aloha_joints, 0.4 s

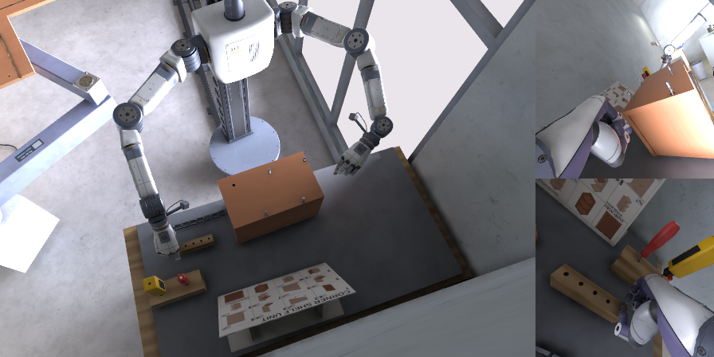R joints 91 61 -108 58 95 -39 7, 663 -560 75, 0 0 -100, 99 -16 0, 8, tips 17 31 106, 18 63 108, 6 43 74, -10 40 66, -22 39 59. L joints 105 24 -133 53 25 51 86, 719 80 221, 12 -55 -83, -33 77 -55, 0, tips 21 -44 80, 18 -48 125, 6 -44 74, -10 -40 66, -23 -38 59. Torso joints 710. Base. Camera 1126 -419 1412, -38 20 -90, 46 89 0
[1.830, 0.418, -2.323, 0.928, 0.436, 0.889, 1.501, 0.00, 0.021, -0.044, 0.080, 0.018, -0.048, 0.125, 0.006, -0.044, 0.074, -0.010, -0.040, 0.066, -0.023, -0.038, 0.059, 1.582, 1.068, -1.881, 1.009, 1.664, -0.680, 0.117, 0.08, 0.017, 0.031, 0.106, 0.018, 0.063, 0.108, 0.006, 0.043, 0.074, -0.010, 0.040, 0.066, -0.022, 0.039, 0.059, 0.710, 0.000, 0.000, 0.000]

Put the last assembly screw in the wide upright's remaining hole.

[1.828, 0.417, -2.323, 0.926, 0.436, 0.889, 1.501, 0.00, 0.021, -0.045, 0.080, 0.017, -0.048, 0.124, 0.006, -0.044, 0.074, -0.010, -0.041, 0.067, -0.022, -0.039, 0.060, 1.575, 1.056, -1.925, 0.996, 1.699, -0.639, 0.109, 0.08, 0.017, 0.031, 0.106, 0.017, 0.063, 0.108, 0.006, 0.043, 0.074, -0.010, 0.040, 0.065, -0.021, 0.039, 0.059, 0.711, 0.000, 0.000, 0.000]
